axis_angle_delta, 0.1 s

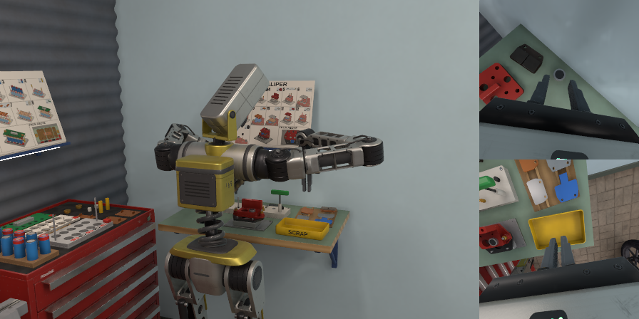R 322 -237 181, 14 1 -99, 4 -100 0, 9. L 577 217 59, 49 32 -81, 54 -84 0, 37. Base. Camera -1371 -723 651, 89 41 -20, 41 -91 -1

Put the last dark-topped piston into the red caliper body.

right position: 0.0 0.0 0.0; rotation: 0.69 0.39 -0.61 0.1; gripper: 0.9
left position: 0.2 0.0 -0.1; rotation: -0.19 -0.75 -0.64 0.3
base: 0.0 0.0 0.0
